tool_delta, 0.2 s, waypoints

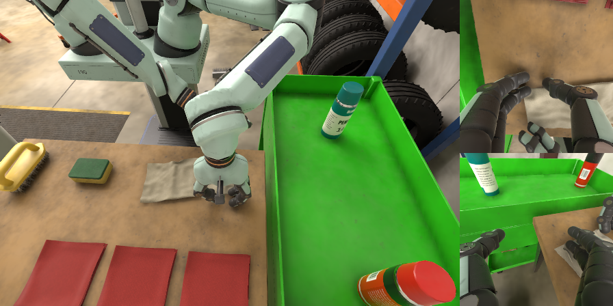R 15 516 442, 76 56 -32, -38 -1 -92, 121, tips 0 -73 176, 15 70 178, -15 72 178. L -26 523 252, 0 100 0, -100 0 -6, 22, tips 0 22 177, 15 -22 178, -15 -21 178. Camera 1345, -2 80 60, 100 2 0

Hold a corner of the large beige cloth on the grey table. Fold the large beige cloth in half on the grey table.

R499500501501500501497t500501500i500500500m500494500 L501500499500500497501t500500500i500500500m500498501
